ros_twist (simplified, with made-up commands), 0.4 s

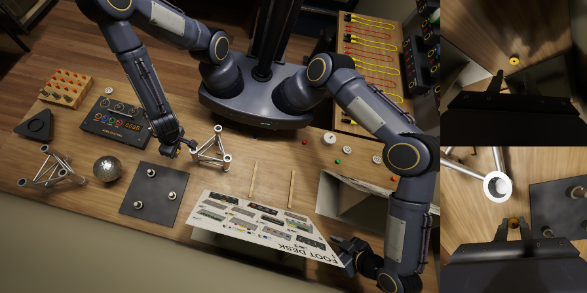R 365 -252 90, 0 0 -100, 100 -7 0, 24. L 547 366 66, -27 -33 -91, 78 -63 0, 45. Base. Camera 629 -29 858, -39 -7 -92, -25 97 3

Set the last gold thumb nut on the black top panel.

right_twist: {linear: {x: 0.000, y: 0.001, z: 0.000}, angular: {x: 0.00, y: 0.00, z: 0.00}}
right_gripper: {position: 0.000}
left_twist: {linear: {x: 0.000, y: 0.000, z: -0.015}, angular: {x: 0.00, y: 0.00, z: 0.00}}
left_gripper: {position: 0.045}
cmd_vel: {linear: {x: 0.000, y: 0.000}, angular: {z: 0.000}}
